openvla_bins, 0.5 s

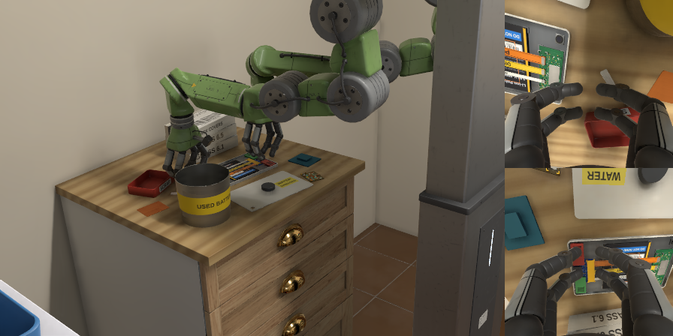R 29 -44 1751, 0 93 37, -76 24 -60, 18, tips 18 -17 146, 18 17 146, -18 17 147, -18 -17 146. L -169 20 1662, 5 88 48, -60 41 -69, 16, tips 18 16 131, 18 -16 130, -18 -16 130, -18 16 130. Base. Camera 1628, -6 -91 -41

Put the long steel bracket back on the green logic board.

128 128 128 128 128 128 38 128 128 128 128 128 128 128 128 128 128 128 128 122 141 121 120 81 104 31 128 128 128 128 128 128 128 128 128 128 128 128 128 128 128
